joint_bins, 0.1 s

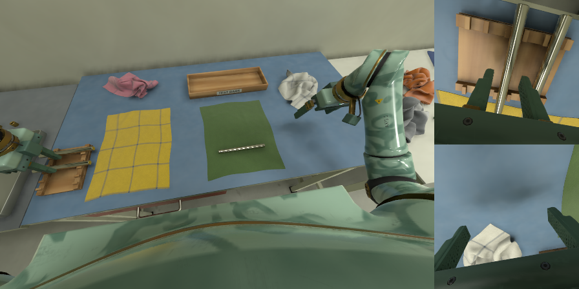R joints 16 40 10 120 163 150 130, 417 -405 960, 26 0 -97, -2 100 -1, 110. L joints 9 80 -12 105 109 -101 -42, 373 492 922, 0 0 -100, 100 0 0, 36. Torso joints 347. Base. Camera 126 -10 1365, 47 -7 -88, -15 -99 0

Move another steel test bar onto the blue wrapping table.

128 128 128 128 128 128 128 255 127 127 128 128 127 129 127 84 128 128 128 128
